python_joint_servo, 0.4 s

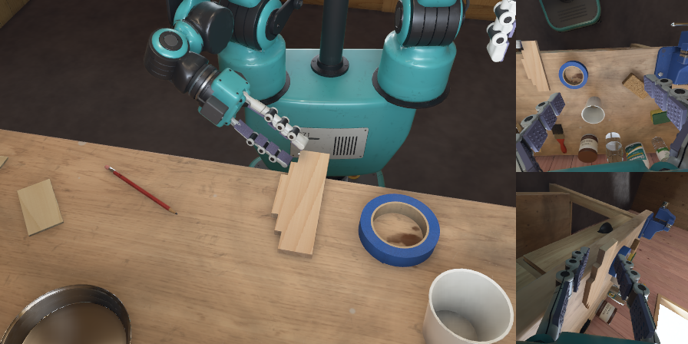R joints 30 1 154 63 94 -10, 347 -98 19, 39 80 -46, 8 47 88, 42. L joints 1 3 71 0 90 -1, 457 189 281, 0 0 -100, 0 100 0, 116. Torso joints 9. Camera 914 -105 602, -66 -5 -75, -5 100 -3
right.servo_j([0.519, 0.012, 2.681, 1.096, 1.634, -0.166])
right.gripper.move(0.042)
left.servo_j([0.026, 0.046, 1.232, 0.000, 1.570, -0.026])
left.gripper.move(0.116)
torso.move(0.009)

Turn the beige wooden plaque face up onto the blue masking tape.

right.servo_j([0.503, 0.047, 2.725, 1.113, 1.620, -0.151])
left.servo_j([0.026, 0.047, 1.232, 0.000, 1.571, -0.025])
